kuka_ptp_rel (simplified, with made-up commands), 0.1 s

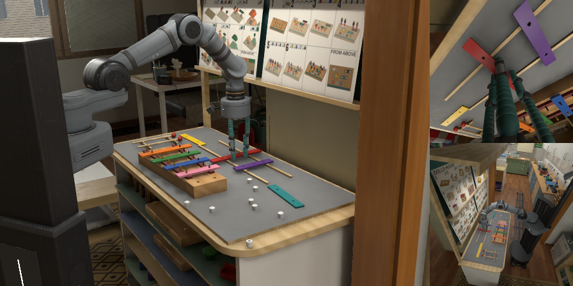R joints 9 19 60 77 -13 50 -7, 615 -237 32, 0 0 -100, -57 -82 0, 41. Torso joints 764. Base. Camera -839 -883 586, 85 43 -31, 44 -90 -4

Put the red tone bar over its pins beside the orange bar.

PTP_REL {A1 0.01, A2 -0.04, A3 -0.92, A4 0.32, A5 -0.20, A6 0.68, A7 -0.17}
GRIP(32.9)
